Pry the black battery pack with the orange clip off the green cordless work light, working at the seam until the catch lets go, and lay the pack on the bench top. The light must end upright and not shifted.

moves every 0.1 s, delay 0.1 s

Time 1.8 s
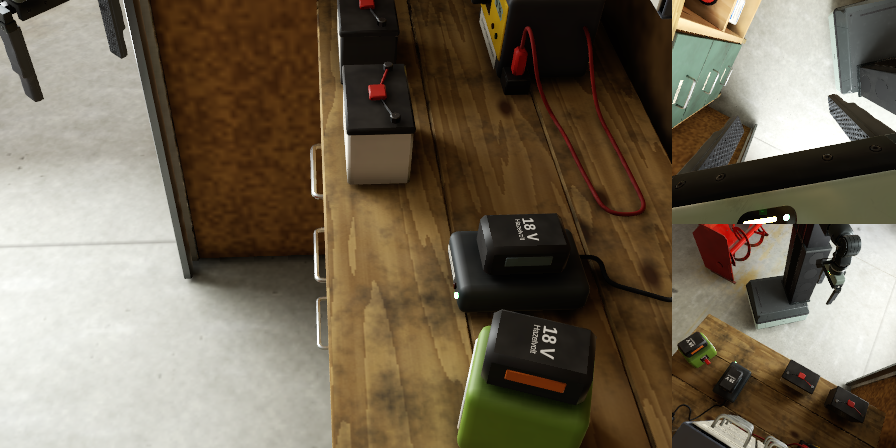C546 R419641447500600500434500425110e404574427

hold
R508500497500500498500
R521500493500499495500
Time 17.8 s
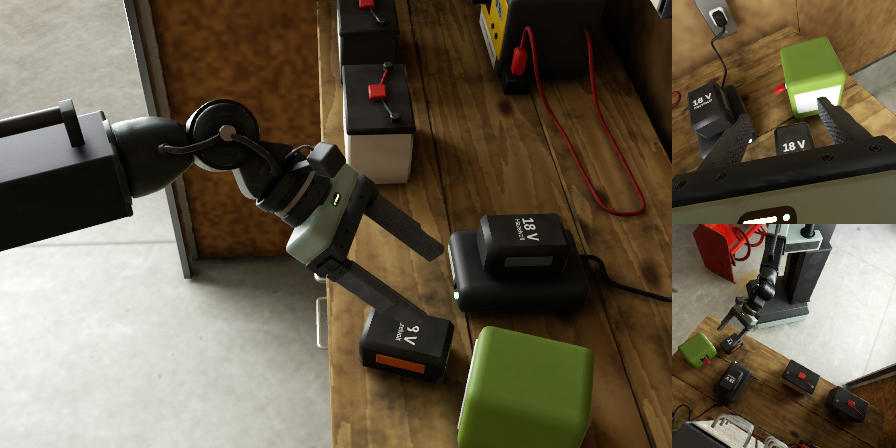C546 R524661383579558479474500403084e449622386

hold
hold
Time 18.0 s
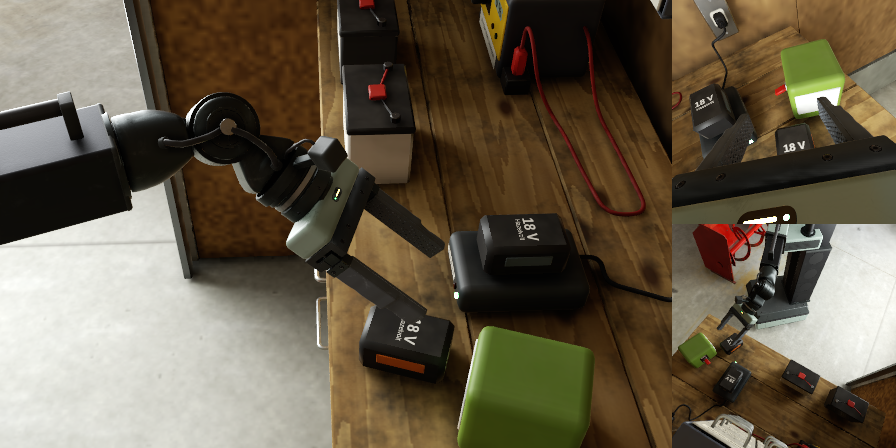C546 R524660383578558479474500403084e449621386

hold
hold
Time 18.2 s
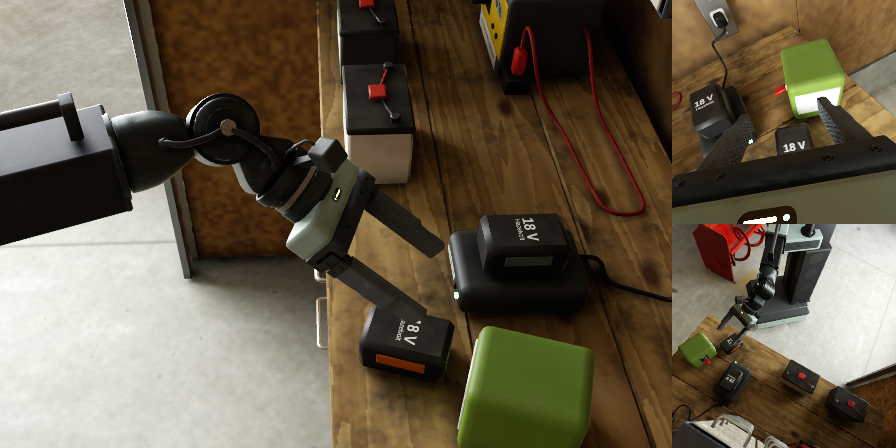C546 R524660383579558479474500403084e449621386

hold
hold
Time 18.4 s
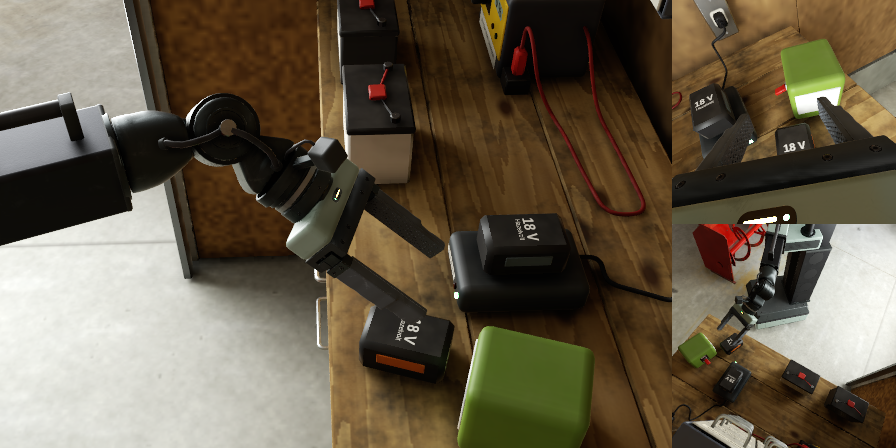C546 R524660383579558479474500403084e449621386

hold
hold
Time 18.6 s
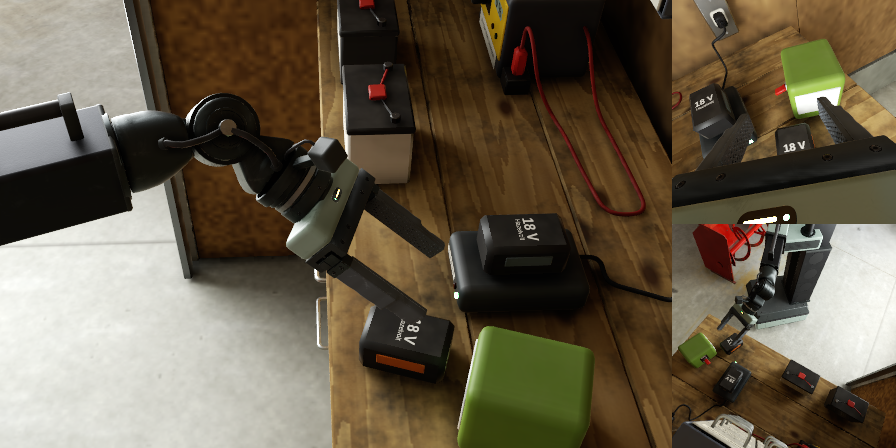C546 R524660383579558479474500403084e449621386

hold
hold
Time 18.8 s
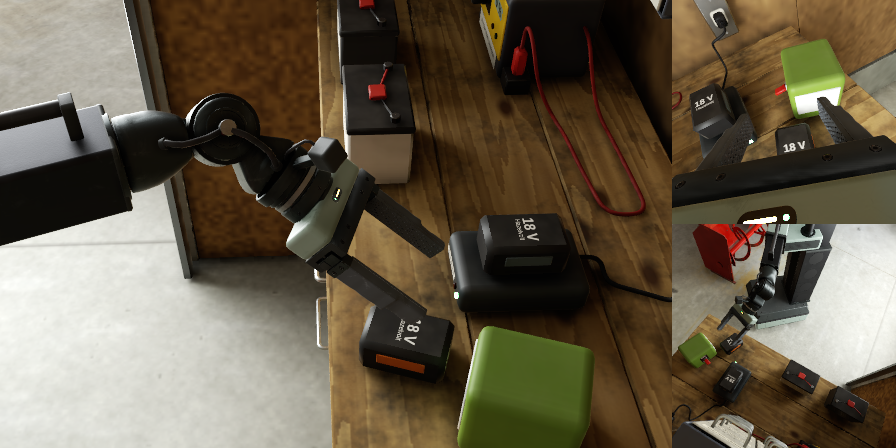C546 R524660383579558479474500403084e449621386

done
